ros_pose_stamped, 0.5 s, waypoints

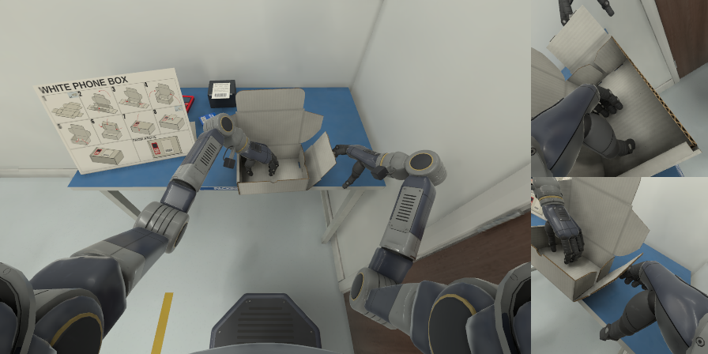R 513 -230 895, 9 39 -92, 90 36 24, 91, tips 15 -6 124, 21 102 125, 4 99 126, -13 100 121, -28 98 106. L 562 15 817, 1 0 -100, -5 100 0, 56, tips 16 -11 124, 21 -82 125, 4 -82 125, -13 -82 121, -28 -84 109. Base. Head 0 55. Camera 104 -1 1445, 57 0 -82, 0 -100 0
right_pose: {position: {x: 0.5135, y: -0.2303, z: 0.8955}, orientation: {x: -0.534, y: -0.821, z: -0.190, w: 0.070}}
right_gripper: {position: 0.0912}
right_thumb: {thumb_x: 0.0150, thumb_y: -0.0060, thumb_z: 0.1243}
right_index: {index_x: 0.0209, index_y: 0.1015, index_z: 0.1252}
right_middle: {middle_x: 0.0039, middle_y: 0.0990, middle_z: 0.1256}
right_ring: {ring_x: -0.0126, ring_y: 0.0997, ring_z: 0.1214}
right_little: {little_x: -0.0276, little_y: 0.0975, little_z: 0.1059}
left_pose: {position: {x: 0.5621, y: 0.0153, z: 0.8173}, orientation: {x: -0.024, y: 1.000, z: -0.002, w: 0.006}}
left_gripper: {position: 0.0557}
left_thumb: {thumb_x: 0.0157, thumb_y: -0.0113, thumb_z: 0.1244}
left_index: {index_x: 0.0207, index_y: -0.0822, index_z: 0.1253}
left_middle: {middle_x: 0.0041, middle_y: -0.0818, middle_z: 0.1253}
left_ring: {ring_x: -0.0128, ring_y: -0.0823, ring_z: 0.1213}
left_little: {little_x: -0.0278, little_y: -0.0843, little_z: 0.1089}
base: {forward: 0.0000, left: 0.0000, turn_left: 0.000}
head: {pan: -0.001, tilt: 0.959}

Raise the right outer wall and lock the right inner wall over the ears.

right_pose: {position: {x: 0.5308, y: -0.2387, z: 0.9071}, orientation: {x: -0.379, y: -0.915, z: -0.137, w: 0.036}}
right_gripper: {position: 0.0956}
right_thumb: {thumb_x: 0.0149, thumb_y: -0.0102, thumb_z: 0.1243}
right_index: {index_x: 0.0208, index_y: 0.1059, index_z: 0.1241}
right_middle: {middle_x: 0.0039, middle_y: 0.1038, middle_z: 0.1256}
right_ring: {ring_x: -0.0126, ring_y: 0.1037, ring_z: 0.1214}
right_little: {little_x: -0.0278, little_y: 0.1031, little_z: 0.1031}
left_pose: {position: {x: 0.5591, y: 0.0168, z: 0.8078}, orientation: {x: -0.024, y: 1.000, z: 0.000, w: -0.001}}
left_gripper: {position: 0.0558}
left_thumb: {thumb_x: 0.0153, thumb_y: -0.0113, thumb_z: 0.1250}
left_index: {index_x: 0.0207, index_y: -0.0812, index_z: 0.1253}
left_middle: {middle_x: 0.0043, middle_y: -0.0822, middle_z: 0.1254}
left_ring: {ring_x: -0.0128, ring_y: -0.0825, ring_z: 0.1213}
left_little: {little_x: -0.0278, little_y: -0.0844, little_z: 0.1089}
base: {forward: -0.0002, left: 0.0000, turn_left: 0.000}
